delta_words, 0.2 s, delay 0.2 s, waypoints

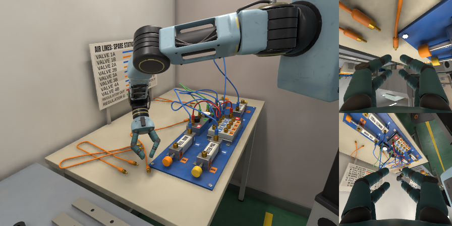R 489 62 989, -62 76 -19, 30 0 -95, 26, tips 18 -21 131, 19 21 131, -19 21 131, -19 -21 131. L -85 423 606, 18 72 -67, 97 0 26, 16, tips 19 16 130, 19 -16 130, -19 -15 130, -19 15 130. Base. Camera 495, -1 40 92, 100 2 0

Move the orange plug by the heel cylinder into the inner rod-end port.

R right 0 tipright 1 open 1m500499500r500500500 L right 2 down 34 near 10 tipnear 7 tipright 2 open 4t500503501i500497501m500497501r500502501
